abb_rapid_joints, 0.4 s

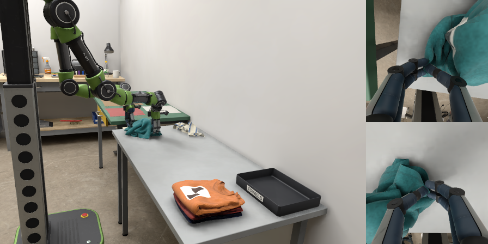R joints -16 22 61 43 -73 96, 584 5 847, 4 5 -100, 0 -100 -5, 0, tips 0 -6 143, 12 5 145, -12 6 145. L joints 6 -2 93 43 -86 93, 469 175 847, 4 -5 -100, 18 -98 6, 0, tips 0 5 143, 12 -7 145, -12 -7 145. Torso joints 733. Base. Camera 61 -1573 1372, 40 88 -27, 92 -40 5
T_ROB_R: MoveAbsJ [-16.2,22.3,61.3,42.7,-72.6,95.9], vmax, fine, tool0;
T_ROB_R: g_MoveTo 0.0;
T_ROB_R: Set_thumb [0.0,-5.7,142.6];
T_ROB_R: Set_index [11.5,4.8,144.9];
T_ROB_R: Set_middle [-11.5,6.1,145.2];
T_ROB_L: MoveAbsJ [5.5,-2.2,93.1,43.3,-85.9,92.8], vmax, fine, tool0;
T_ROB_L: g_MoveTo 0.0;
T_ROB_L: Set_thumb [0.0,5.0,142.7];
T_ROB_L: Set_index [11.5,-7.2,145.2];
T_ROB_L: Set_middle [-11.5,-7.3,145.3];
Set_torso [733.1];
Set_base [0.0,0.0,0.0];

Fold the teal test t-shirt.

T_ROB_R: MoveAbsJ [-12.2,21.3,69.9,41.6,-72.5,101.3], vmax, fine, tool0;
T_ROB_R: Set_thumb [0.0,3.1,138.6];
T_ROB_R: Set_index [11.5,-2.4,141.8];
T_ROB_R: Set_middle [-11.5,-2.9,141.2];
T_ROB_L: MoveAbsJ [7.6,0.4,97.0,43.9,-90.1,81.3], vmax, fine, tool0;
T_ROB_L: Set_thumb [0.0,-3.9,138.6];
T_ROB_L: Set_index [11.5,0.9,141.9];
T_ROB_L: Set_middle [-11.5,0.8,141.9];
Set_base [0.1,0.1,0.0];
